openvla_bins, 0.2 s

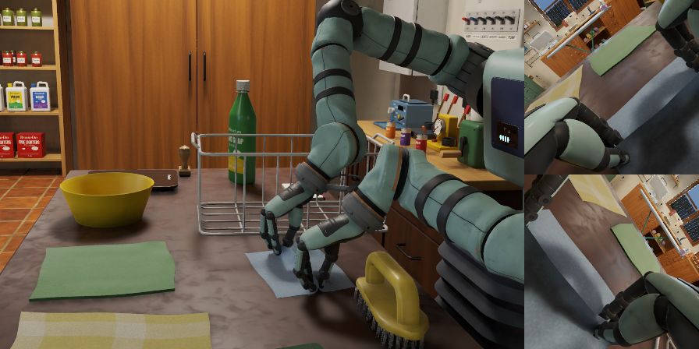R 28 125 998, -8 94 32, -94 4 -33, 0, tips 12 30 105, 18 41 105, 3 40 106. L 75 157 868, -9 92 37, 97 0 25, 0, tips 12 -30 106, 18 -42 106, 3 -43 105. Camera 370, 2 -97 -24

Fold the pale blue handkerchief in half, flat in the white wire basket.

128 127 128 128 128 128 0 128 128 128 128 128 128 128 128 128 128 128 128 128 128 128 0 128 128 128 128 128 128 128 128 128
